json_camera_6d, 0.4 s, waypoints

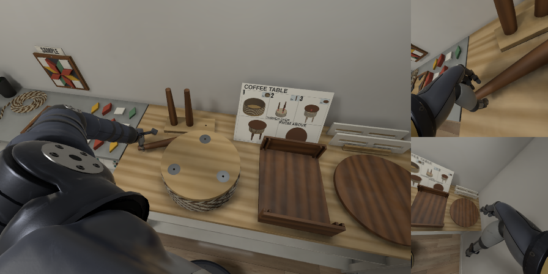R 478 75 182, 0 62 78, 60 -62 49, 96, tips 15 -12 123, 21 106 124, 4 106 125, -13 107 122, -28 104 102. L -318 39 995, 1 66 76, 21 74 -64, 27, tips 15 -18 125, 15 -76 126, 6 -44 74, -10 -41 66, -21 -39 60. Base. Head 37 52. Camera 1640, 0 -62 -78
{"right": {"position": [0.478, 0.075, 0.182], "rotation": [-0.797, -0.474, 0.375, 0.604, -0.625, 0.495], "gripper": 0.096, "thumb": [0.015, -0.012, 0.123], "index": [0.021, 0.106, 0.124], "middle": [0.004, 0.106, 0.125], "ring": [-0.013, 0.107, 0.122], "little": [-0.028, 0.104, 0.102]}, "left": {"position": [-0.318, 0.039, 0.995], "rotation": [0.977, -0.167, 0.134, 0.214, 0.736, -0.642], "gripper": 0.027, "thumb": [0.015, -0.018, 0.125], "index": [0.015, -0.076, 0.126], "middle": [0.006, -0.044, 0.074], "ring": [-0.010, -0.041, 0.066], "little": [-0.021, -0.039, 0.060]}, "base": [0.000, 0.000, 0.000], "head": [0.648, 0.901]}

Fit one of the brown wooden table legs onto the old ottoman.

{"right": {"position": [0.478, 0.075, 0.182], "rotation": [-0.797, -0.474, 0.375, 0.604, -0.625, 0.495], "gripper": 0.096, "thumb": [0.015, -0.012, 0.123], "index": [0.021, 0.106, 0.124], "middle": [0.004, 0.106, 0.125], "ring": [-0.013, 0.107, 0.122], "little": [-0.028, 0.104, 0.102]}, "left": {"position": [-0.318, 0.050, 1.009], "rotation": [0.977, -0.166, 0.134, 0.214, 0.738, -0.640], "gripper": 0.027, "thumb": [0.015, -0.018, 0.125], "index": [0.015, -0.076, 0.126], "middle": [0.006, -0.044, 0.074], "ring": [-0.010, -0.041, 0.066], "little": [-0.021, -0.039, 0.060]}, "base": [0.000, 0.000, 0.000], "head": [0.647, 0.901]}
